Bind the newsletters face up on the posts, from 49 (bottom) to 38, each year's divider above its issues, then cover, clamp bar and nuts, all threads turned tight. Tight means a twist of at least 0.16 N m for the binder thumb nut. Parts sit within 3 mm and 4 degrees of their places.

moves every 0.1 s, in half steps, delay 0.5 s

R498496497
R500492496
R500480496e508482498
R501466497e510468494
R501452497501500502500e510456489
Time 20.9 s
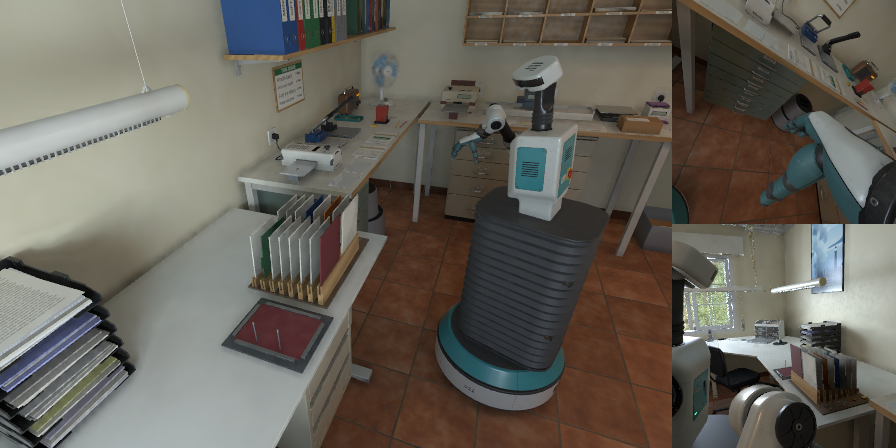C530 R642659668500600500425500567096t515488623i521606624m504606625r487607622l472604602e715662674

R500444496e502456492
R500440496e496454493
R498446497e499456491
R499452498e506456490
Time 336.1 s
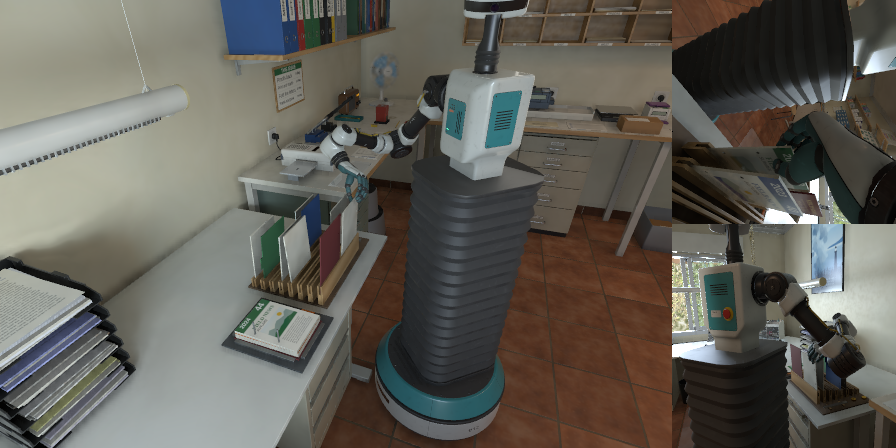C530 R509651556489582443596493471014t515532624i521561625m504561625r487562621l473564609e557623624

R502496496
R503494498
hold
hold
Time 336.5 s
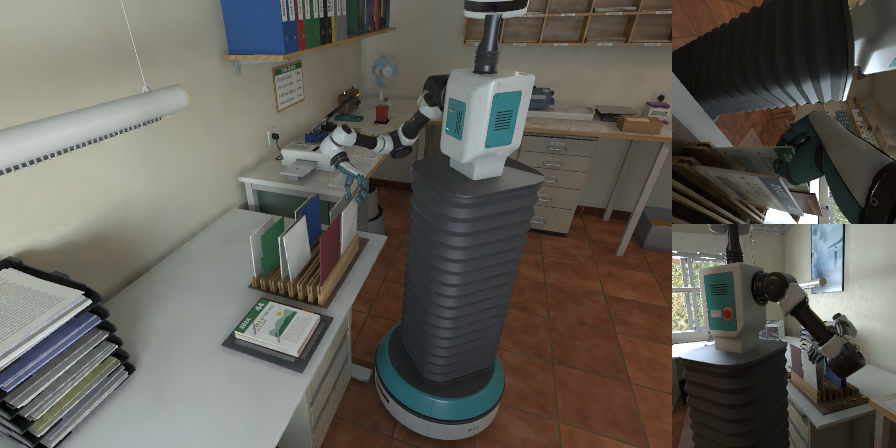C530 R509652556489582444596493471014t515532624i521561625m504561625r487562621l473564609e557624624

hold
Rt500504500i500495500m500495500r500495500l500495500
hold
Rt500504500i500494500m500495500r500495500l500495500
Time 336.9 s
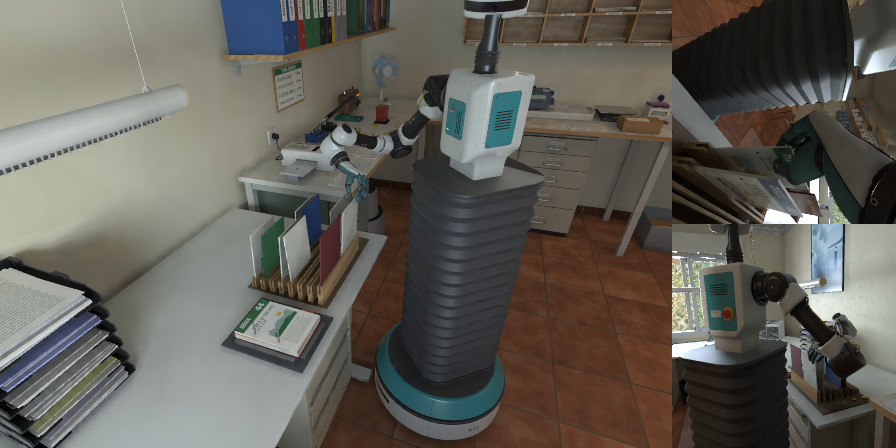C530 R509651556489582444596493471014t515532624i521561625m504561625r487562621l473564609e557623624

Rt500504500i500494500m500495500r500495500l500495500
Ri500494500m500495500r500495500l500495500
Rt500504500m500495500r500495500l500495500
Rt501512496i499493497m501498499r500494500l500494500
Rt503526488i498487493m501496496r500496500
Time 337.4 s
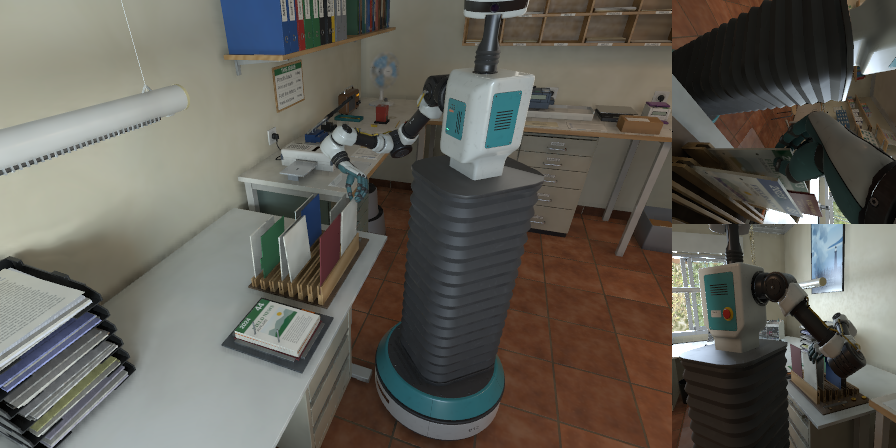C530 R509651556489582444596493471006t515536624i521557626m504557625r487557622l473559609e557623625

Rt505536480i498482490m501493494r501494497
Rt505533482m500492495r502492496
R501494497i499480491m500491496l500499500
R501488497r502492496
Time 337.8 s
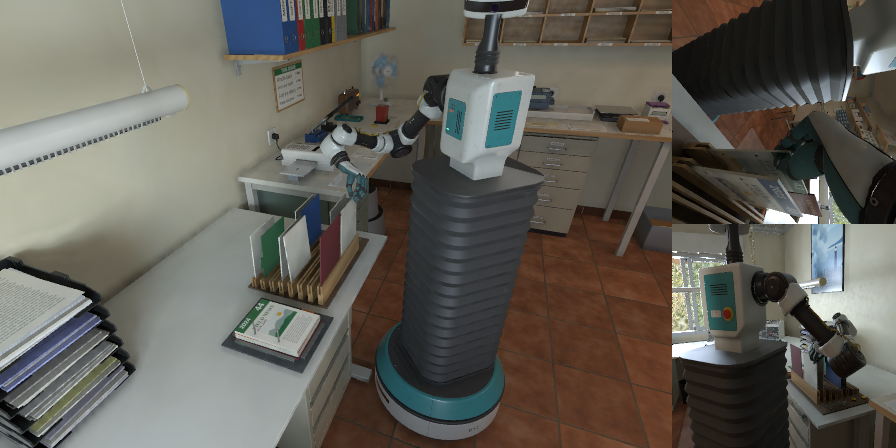C530 R509651556489582444596493471001t515536625i522552626m504552626r487552622l472554609e557623625

R501474497501500502500
R501458497500498504500t504532483
R501436497501496509500
R501416497502494511500
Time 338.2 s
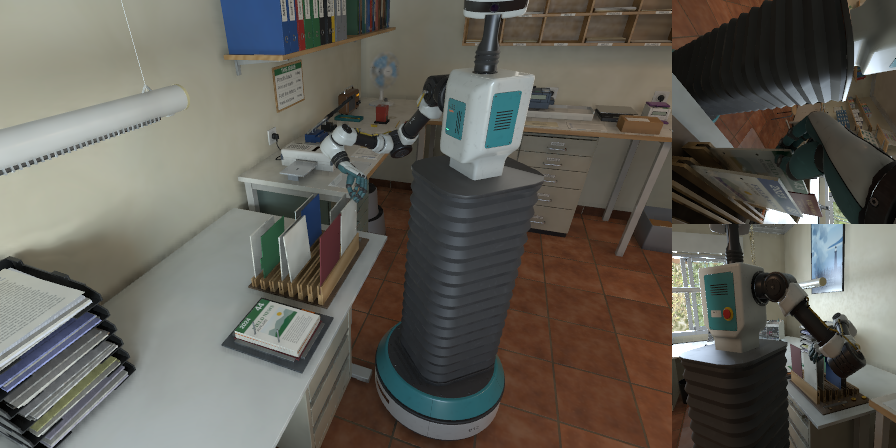C530 R509651556489582444596493472000t515540623i521553625m504553624r487552623l472550609e557623625

R502400496502494511500
R502388496502494511500i498478489r500496498
R503378494501494509500
R505370492
